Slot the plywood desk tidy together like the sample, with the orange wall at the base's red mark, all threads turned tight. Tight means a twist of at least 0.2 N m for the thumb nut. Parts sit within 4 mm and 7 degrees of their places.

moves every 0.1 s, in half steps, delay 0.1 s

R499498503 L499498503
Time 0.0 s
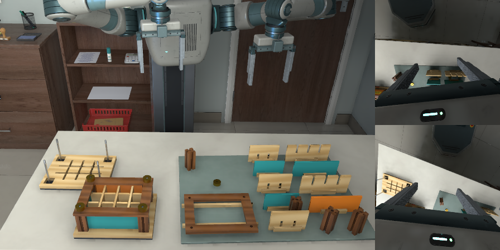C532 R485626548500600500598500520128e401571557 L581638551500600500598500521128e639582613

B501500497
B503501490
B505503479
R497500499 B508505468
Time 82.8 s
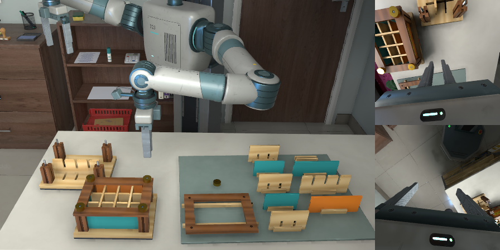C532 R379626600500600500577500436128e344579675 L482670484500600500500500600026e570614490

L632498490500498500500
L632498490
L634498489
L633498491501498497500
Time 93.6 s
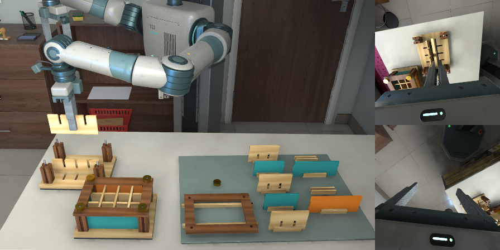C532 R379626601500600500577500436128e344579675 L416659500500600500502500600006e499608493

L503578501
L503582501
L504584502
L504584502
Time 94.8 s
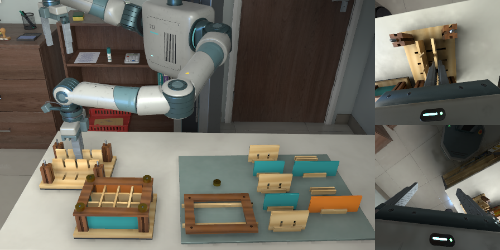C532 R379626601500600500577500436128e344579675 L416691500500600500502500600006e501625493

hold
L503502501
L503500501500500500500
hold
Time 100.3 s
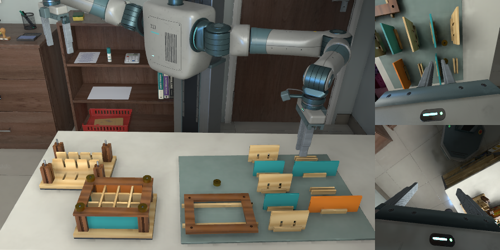C532 R379626600500600500577500436128e344579675 L608675493499600500497500600026e643607571

L557510501
L527504502
hold
hold
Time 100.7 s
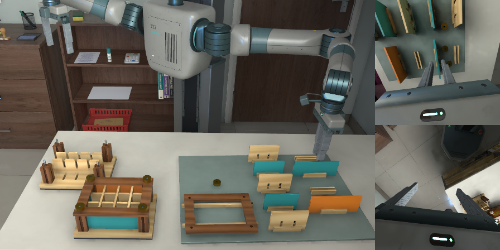C532 R379626600500600500577500436128e344579675 L618678492500600500496500600026e644608573

hold
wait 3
L497496502
hold
hold
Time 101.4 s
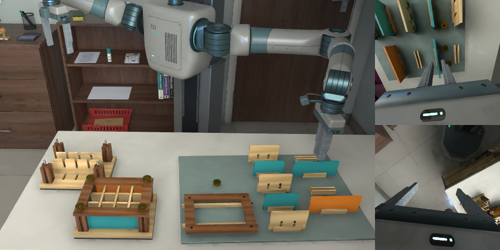C532 R379626600500600500577500436128e344579674 L618678492500600500496500600026e644607573

L499498503
hold
hold
L499518503
L499540503
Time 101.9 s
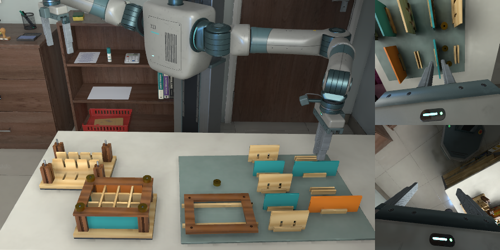C532 R379626600500600500577500436128e344579674 L618679492500600500496500600026e644608573

L499558503e500512496
Re500500500 L501564502e499516494
L500560500e499518491
L498552501
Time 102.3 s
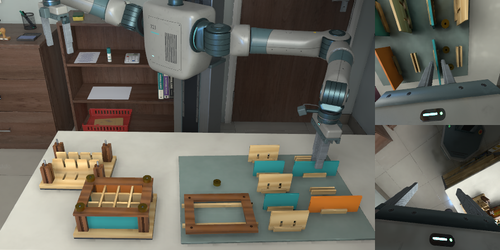C532 R379626600500600500577500436128e344579675 L618689492500600500496500600026e643610572

L499532503
hold
hold
L499498503500500500474
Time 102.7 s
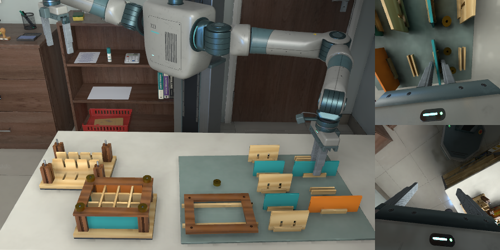C532 R379626600500600500577500436128e343579675 L618694493500600500496500600026e643611572

hold
hold
hold
hold
hold
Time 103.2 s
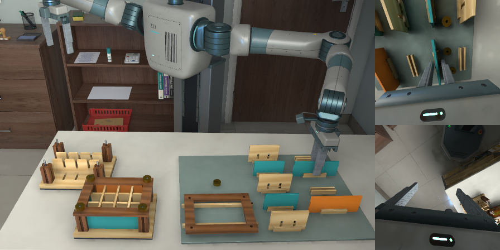C532 R379626600500600500577500436128e343579675 L618694492500600500496500600005e643611572

hold
hold
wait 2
L499472503
L499442503
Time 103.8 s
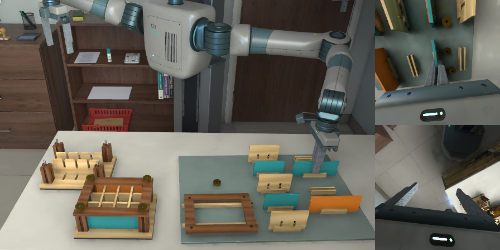C532 R379626600500600500577500436128e343579675 L618692492500600500496500600005e643610572

L499404503e502488511
L499382503
L501368502
L497370502e497474490
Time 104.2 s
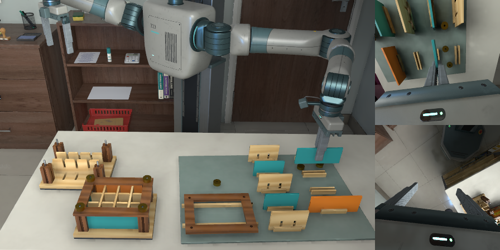C532 R379626600500600500577500436128e343579675 L617674492500600500496500600005e644607573

L467390499e495480480
L431420498e492488463
L396454495e487496445
L378480495e484498435
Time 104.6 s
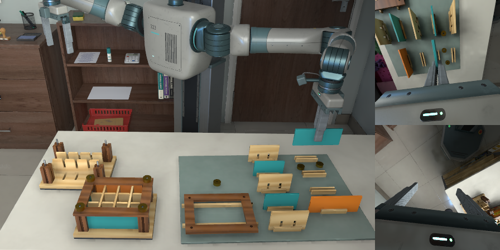C532 R379626600500600500577500436128e344579674 L608659492501600500496500600005e642604568

L369494493e480506425
L368498494501502502500
L366498495
L366500495499502503500
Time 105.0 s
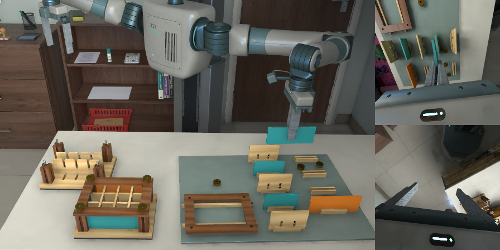C532 R379626600500600500577500436128e343578675 L581658490501600501497499600005e638605554

L365498493
L365498493e446514397
L366498495e435520390
L368500494500502500500
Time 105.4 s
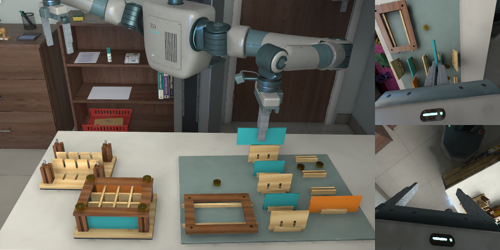C532 R379626600500600500577500436128e344579675 L560659489500600500497500600005e629607536

L368498494
L368498494
L366498495499502503500
L368498494
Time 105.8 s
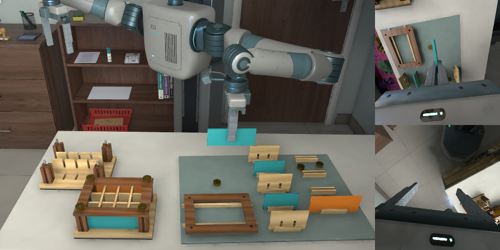C532 R379626600500600500577500436128e344579675 L534659487500600500498500600005e614610517

L368500494
L365498493
L365498493500502500500e377510418
L366498495
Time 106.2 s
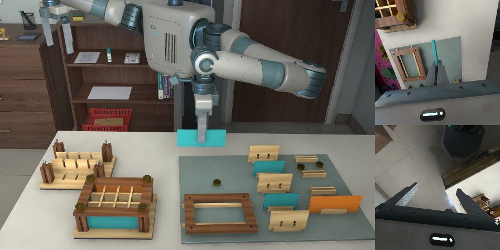C532 R379626600500600500577500436128e344579675 L513659486500600501499499600005e593614501

L368498494
L368498494
L368498494498502501500e376488454
L368498494e374482462
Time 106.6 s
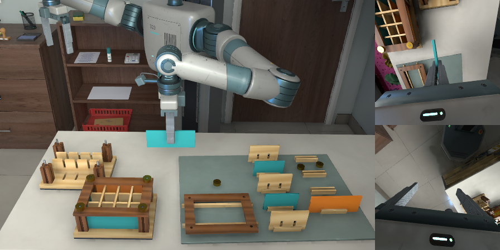C532 R379626600500600500577500436128e344579675 L489659485501600501500499600005e570614491

L367498492e374486469
Re499502498 L367500492e373482477
Re499504498 L368500494499502503500e376474484
L369498493e375476492
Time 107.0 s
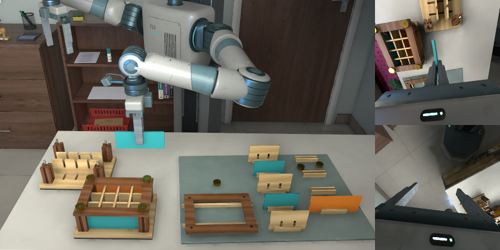C532 R379626600500600500577500436128e344579675 L465659483501600501501499600005e547610486

L369496493e372486498
L368498491e365492505
L367500492498502501500
L368500491
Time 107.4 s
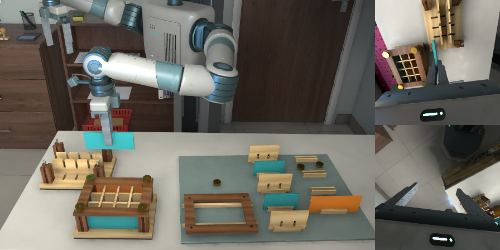C532 R379626601500600500577500436128e344579675 L441659482501600501501499600005e524607487

L371498492
L379498494
L405498495
L434498496
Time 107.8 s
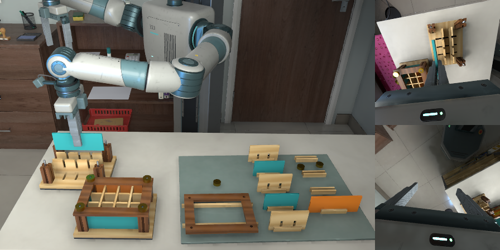C532 R379626601500600500577500436128e344579675 L419659481501600501502499600005e502606492

L467498496
hold
hold
hold
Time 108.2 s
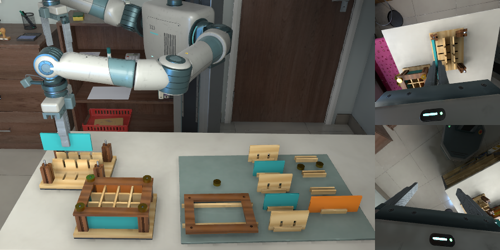C532 R379626601500600500577500436128e344579675 L415659480500600500502500600005e498605494

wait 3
L504498500
hold
L504498500
hold
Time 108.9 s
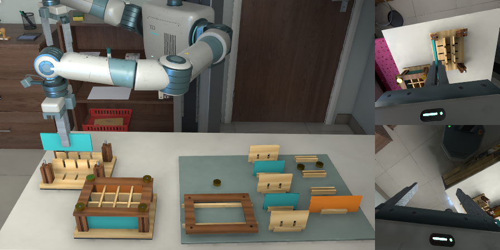C532 R379626601500600500577500436128e344579675 L415659480500600500502500600005e498605494

hold
L504518502
L505540501
L504562500
L504568500
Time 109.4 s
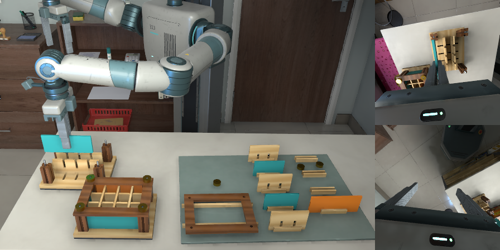C532 R379626601500600500577500436128e344579675 L415665480500600500502500600005e499609493

L503560501
L503546501498500501500
L503528501
L503516501
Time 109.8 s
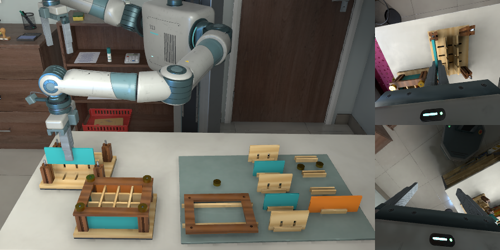C532 R379626601500600500577500436128e344579675 L415675480500600500502500600005e499614493

L503510501
L503508501
L503506501
L503504501
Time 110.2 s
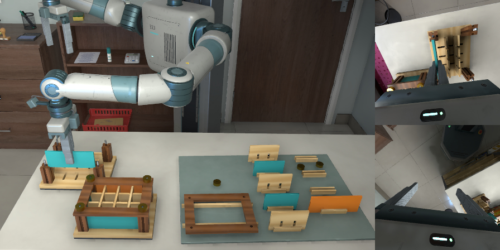C532 R379626601500600500577500436128e344579675 L415676480500600500502500600005e500615493

hold
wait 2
L503502501
L503508501
L503512501
